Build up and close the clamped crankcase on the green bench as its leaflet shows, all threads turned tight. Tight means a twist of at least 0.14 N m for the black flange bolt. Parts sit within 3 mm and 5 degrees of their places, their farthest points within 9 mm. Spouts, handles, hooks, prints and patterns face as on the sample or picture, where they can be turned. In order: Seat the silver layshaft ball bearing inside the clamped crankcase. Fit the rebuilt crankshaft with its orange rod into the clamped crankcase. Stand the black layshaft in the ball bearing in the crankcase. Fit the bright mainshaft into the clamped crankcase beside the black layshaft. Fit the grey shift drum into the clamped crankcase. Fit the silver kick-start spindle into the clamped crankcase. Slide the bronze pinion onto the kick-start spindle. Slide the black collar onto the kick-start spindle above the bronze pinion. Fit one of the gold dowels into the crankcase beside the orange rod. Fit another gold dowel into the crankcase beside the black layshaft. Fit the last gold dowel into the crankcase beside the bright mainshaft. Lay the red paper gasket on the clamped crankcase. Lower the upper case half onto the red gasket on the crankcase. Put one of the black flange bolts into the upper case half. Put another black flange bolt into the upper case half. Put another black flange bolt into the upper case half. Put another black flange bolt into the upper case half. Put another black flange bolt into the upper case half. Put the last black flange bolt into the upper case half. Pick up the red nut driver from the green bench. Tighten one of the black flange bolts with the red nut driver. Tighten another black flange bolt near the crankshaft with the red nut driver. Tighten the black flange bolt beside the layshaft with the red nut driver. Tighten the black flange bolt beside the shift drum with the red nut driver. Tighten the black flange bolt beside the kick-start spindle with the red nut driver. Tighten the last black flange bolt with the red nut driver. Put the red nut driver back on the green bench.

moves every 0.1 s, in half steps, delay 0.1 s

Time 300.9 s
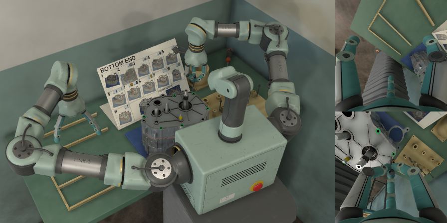C545 R524753558500600500583500556001t500492646i508504646m493504647e594696547 L418745480500600500475500597142t500582646i571459647m429459647e402703413

R379478428
R380488427
R381498423
R384506420
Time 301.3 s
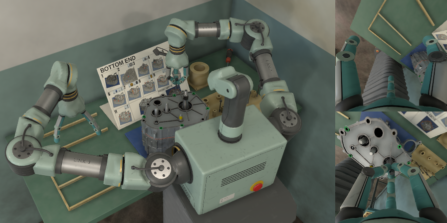C545 R505749547500600500583500556001t500493646i508504646m493504646e575692545 L418746480500600500475500597142t500582646i571459647m429459647e402703413

R387514419
R390522417
R400532423
R414542433
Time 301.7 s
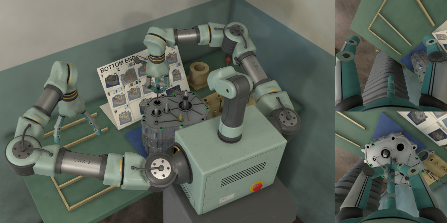C545 R486751535501600500583500556001t500493646i508504646m493504646e557693539 L418746480500600500475500597142t500582646i571459647m429459647e402703413

R441542453
R468538471
R490526488
R499514496
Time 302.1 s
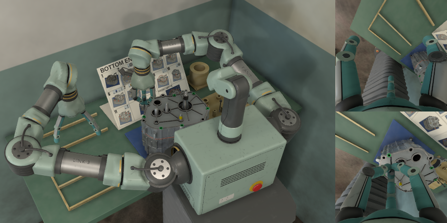C545 R474758526501600500583500556001t500493646i508504646m493504646e545698535 L418746480500600500475500597142t500582646i571459647m429459647e402703413

hold
hold
hold
R503498497
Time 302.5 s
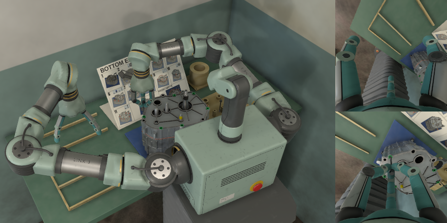C545 R474760526500600500583500556001t500493646i508504646m493504646e544699535 L419745480500600500476500597142t500582646i571459647m429459647e402703413

hold
hold
hold
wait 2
R501500496501500496500
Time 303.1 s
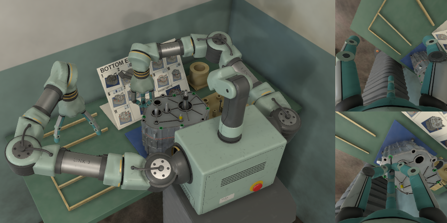C545 R474760525500600500583500556001t500493646i508504646m493504646e544699535 L418745480500600500475500597142t500582646i571459647m429459647e402703413

R502504494503500492500
R500508494503500491500
R501512496
R501514496
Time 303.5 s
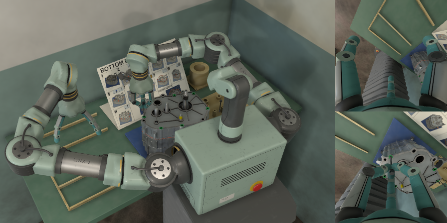C545 R474761525504600501583496556001t500493646i508504646m493504646e543699534 L418745480500600500475500597142t500582646i571459647m429459647e402703413

R503512499
R504508499
hold
hold
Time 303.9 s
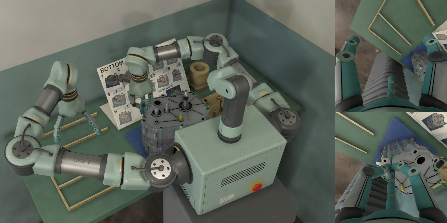C545 R474763525505600501583495556001t500493646i508504646m493504646e541700533 L418745480500600500475500597142t500582646i571459647m429459647e402703413

R503498497
hold
hold
R503508499
R503520499t500505498i489497495
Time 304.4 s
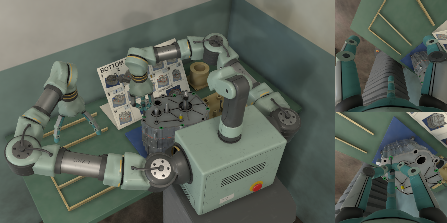C545 R474763525505600501583495556000t500493646i508505646m493504646e542700534 L418745480500600500475500597142t500582646i571459647m429459647e402703413

R503536499
R503546499
R505544498t500505497i488496493
R504536499
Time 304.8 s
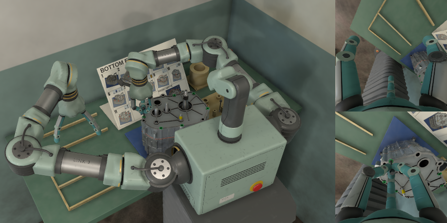C545 R474769525505600501583495556000t500495645i505505645m496503645e541703534 L418745480500600500475500597142t500582646i571459647m429459647e402703413

R504526499t500505498i493494496m506497497e497528503
R503520499i495494497m505497498e493528502
R503512499t500504498i497494497m503497498e496520501
Rt500505497i496494496m504496497
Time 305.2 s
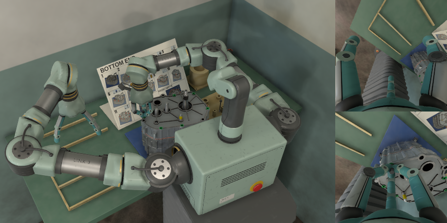C545 R474774525505600501583495556000t500494646i504506645m497502644e541708535 L419745480500600500475500597142t500582646i571459647m429459647e402703413

Rt500506497i494493496m506496497
Rt500506497i492492495m507496496
hold
hold
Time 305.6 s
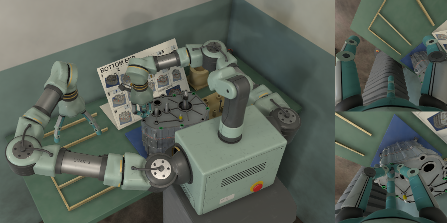C545 R474774525505600501583495556000t500496645i505506646m498501644e541708535 L419745480500600500475500597142t500582646i571459647m429459647e402703413

hold
R502496501t500504498i496494497m505498497
R503492499t500502499i501498500m501501500
Rt500496499i508501501m495505501
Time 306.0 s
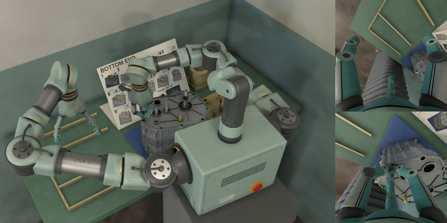C545 R474774525505600502583495556000t500493646i501506645m496499645e541708535 L418746480500600500475500597142t500582646i571459647m429459647e402703413

Rt500490500i513504502m490508501
R504490499499500502500t500489500i513503501m490507501
R504484499499500504500i508502501
R504478501498500506500
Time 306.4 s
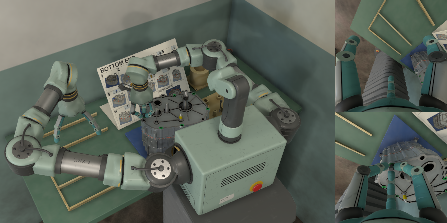C545 R474773525504600501583496556018t500482646i514509646m486508646e542708535 L418746480500600500475500597142t500582646i571459647m429459647e402703413

R502474501498500506500
R502476501498500506500
R503478499498500506500m499500500
R503484499
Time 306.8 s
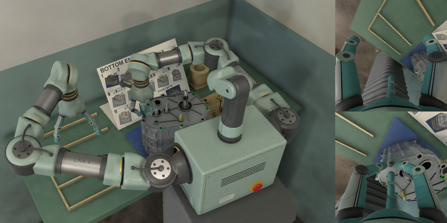C545 R474770525501600500583499556020t500482646i515509646m485509646e543706536 L418745480500600500475500597142t500582646i571459647m429459647e402703413

hold
hold
hold
hold
R512492509
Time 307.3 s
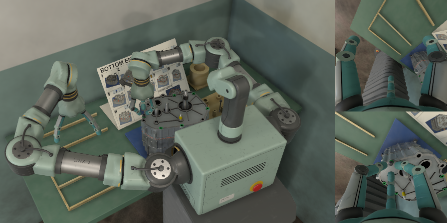C545 R474769525500600500583500556020t500482646i515509646m484509646e544706536 L418745480500600500475500597142t500582646i571459647m429459647e402703413

R523486519
R543478541
R564470559
R585464578
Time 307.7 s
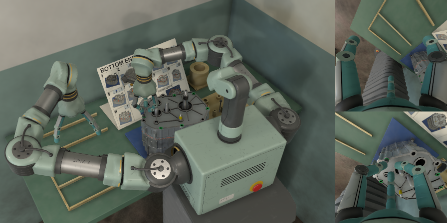C545 R479766530500600500583500556020t500481646i515509646m484509646e549704539 L418746480500600500475500597142t500582646i571459647m429459647e402703413

R598462589
R607468592
R613478592
R619492588
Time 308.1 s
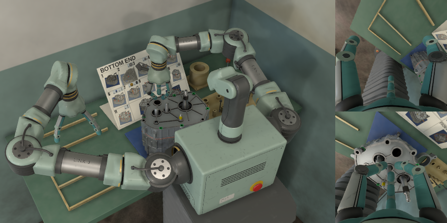C545 R492762543500600500583500556020t500481646i515509646m484509646e561701543 L419745480500600500475500597142t500582646i571459647m429459647e402703413

R622504585
R624518579
R626526576
R628534570
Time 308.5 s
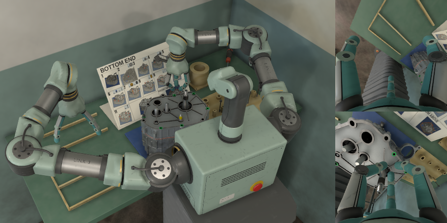C545 R510763556500600500583500556020t500481646i515509646m484509646e579700547 L418745480500600500475500597142t500582646i571459647m429459647e402703413

R627540565i501500500e608536507
R627548561e606538502
R626554557
R626562550
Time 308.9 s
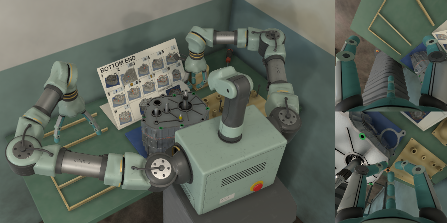C545 R532771568500600500583500556021t500481646i516509646m484509646e600706549 L418745480500600500475500597142t500582646i571459647m429459647e402703413

R624570545
R622578540
R615584535
R600592530
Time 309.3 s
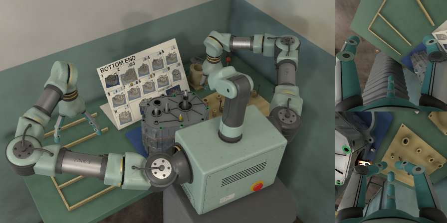C545 R548781574500600500583500556021t500481646i516509646m484509646e611711547 L419745480500600500475500597142t500582646i571459647m429459647e402703413

R581594523
R552580515
R530558506
R513534500
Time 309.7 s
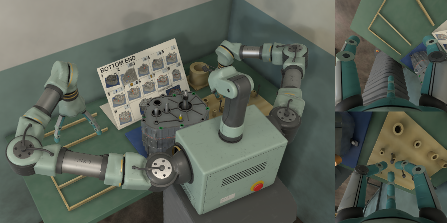C545 R560795578500600499583500556021t500481646i516509646m484509646e621718545 L419745480500600500475500597142t500582646i571459647m429459647e402703413

R505518498
hold
hold
hold
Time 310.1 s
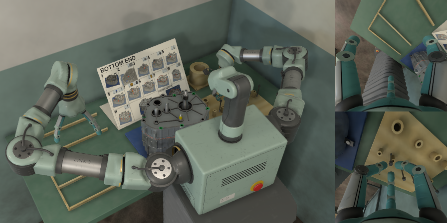C545 R561798578500600500583500556021t500481646i516509646m484509646e621721545 L419745480500600500475500597142t500582646i571459647m429459647e402703413

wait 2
R501506498
R501516498
R501528498
R501536498
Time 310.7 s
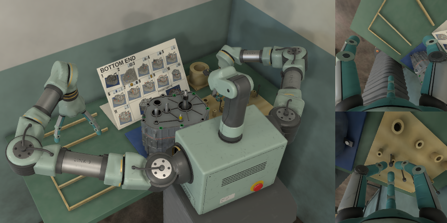C545 R561801578500600500583500556021t500481646i516509646m484509646e621722545 L419745480500600500475500597142t500582646i571459647m429459647e402703413

R500534500
R501530498t500503500i497498500m503499500
R500520500t500504500i496498500m504498500
Ri496498500
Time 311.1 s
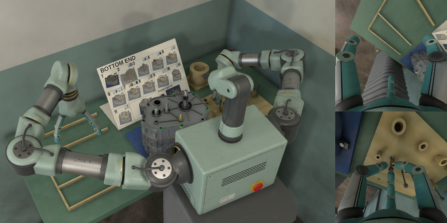C545 R561805579500600500583500556018t500483646i515508646m486508646e620725545 L419745480500600500475500597142t500582646i571459647m429459647e402703413

R501504498t500504500i496498500m504498500
Rt500504500i496498500m504498500
Rt500504500i496497500m504498500
Rt500504500i496497500m504498500
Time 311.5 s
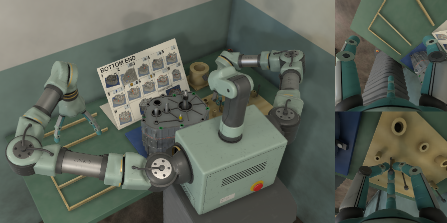C545 R561807579500600500583500556008t500488646i510506647m490506647e620726545 L419745480500600500475500597142t500582646i571459647m429459647e402703413

Rt500504500i496497500m504498500
Rt500499500i499500499m501500499
Rt500502498i495497497m505497497
Rt500506496i491495494m508495494
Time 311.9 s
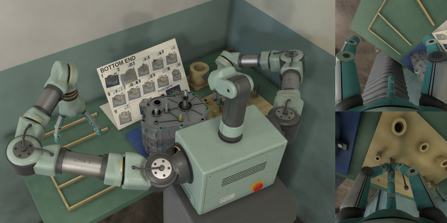C545 R561807579500600500583500556004t500489647i508505647m492505647e620726545 L419745480500600500475500597142t500582646i571459647m429459647e402703413

Rt500508496i490494494m510494494
hold
Rm509495495
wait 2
R501484498
